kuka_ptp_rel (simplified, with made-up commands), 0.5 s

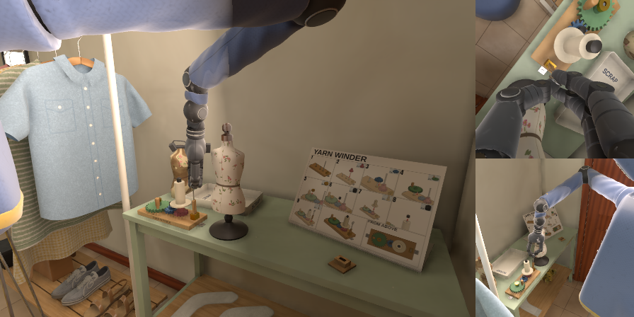R joints 100 28 -111 118 -60 -4 125, 654 0 163, 8 20 -98, 60 77 21, 0, tips 0 -3 175, 15 4 176, -15 6 177. Torso joints 767. Base. Camera 130 -736 469, 69 69 -24, 70 -71 -1

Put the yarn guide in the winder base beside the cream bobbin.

PTP_REL {A1 0.22, A2 -2.30, A3 -0.06, A4 -2.39, A5 -1.87, A6 2.69, A7 0.46}
GRIP(0.2)
